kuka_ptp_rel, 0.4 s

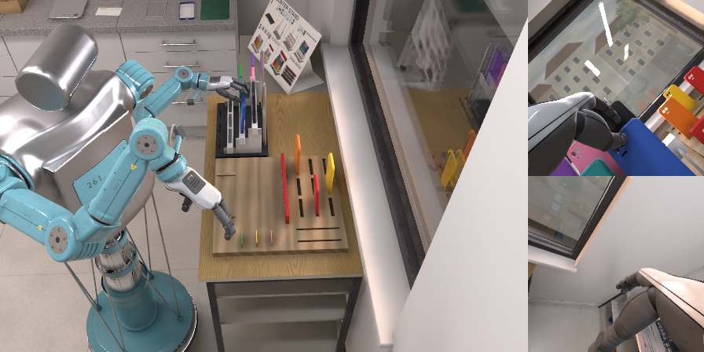R joints 96 6 -42 76 42 -115 44, 539 -73 606, 0 0 -100, 100 0 0, 96, tips 15 -12 123, 21 106 124, 4 106 125. L joints -24 2 88 104 96 -57 -71, 123 643 253, 58 36 -73, -66 -31 -68, 22, tips 16 -38 125, 21 -75 125, 4 -74 125. Torso joints 459. Base. Camera 989 -552 1466, -36 56 -75, 84 54 0

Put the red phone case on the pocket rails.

R: PTP_REL {A1 0.02, A2 -0.05, A3 -0.03, A4 -0.13, A5 -0.02, A6 0.06, A7 -0.03}
L: PTP_REL {A1 -0.78, A2 -1.36, A3 1.09, A4 1.03, A5 1.27, A6 -0.86, A7 -0.54}
L: GRIP(21.5)
